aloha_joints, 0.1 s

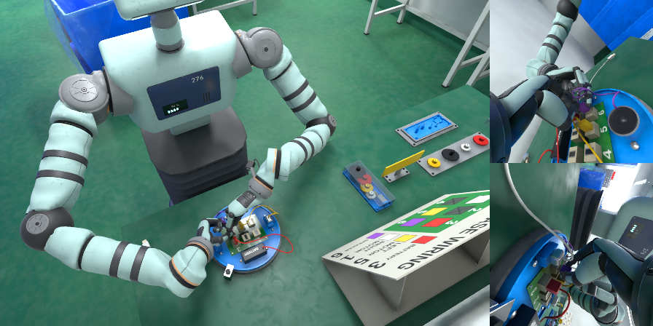R joints 74 46 -75 87 -66 89 -10, 417 -33 53, -6 80 -60, -100 -6 2, 4, tips 13 27 105, 13 51 105, 5 38 53. L joints 38 33 -38 121 -144 62 156, 422 -21 67, 14 -38 -92, -31 86 -40, 0, tips 18 -37 67, 15 -40 104, 5 -37 63. Torso joints 189. Base. Camera 774 -98 771, -59 22 -78, 42 91 -6
[0.657, 0.573, -0.659, 2.109, -2.508, 1.087, 2.718, 0.00, 0.018, -0.037, 0.067, 0.015, -0.040, 0.104, 0.005, -0.037, 0.063, 1.286, 0.810, -1.306, 1.515, -1.149, 1.559, -0.172, 0.05, 0.013, 0.027, 0.105, 0.013, 0.051, 0.105, 0.005, 0.038, 0.053, 0.189, 0.000, 0.000, 0.000]

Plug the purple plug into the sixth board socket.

[0.655, 0.571, -0.662, 2.105, -2.509, 1.085, 2.717, 0.00, 0.018, -0.037, 0.068, 0.014, -0.044, 0.105, 0.005, -0.037, 0.063, 1.286, 0.809, -1.305, 1.514, -1.149, 1.558, -0.171, 0.00, 0.014, 0.041, 0.100, 0.015, 0.037, 0.101, 0.005, 0.038, 0.052, 0.189, 0.000, 0.000, 0.000]
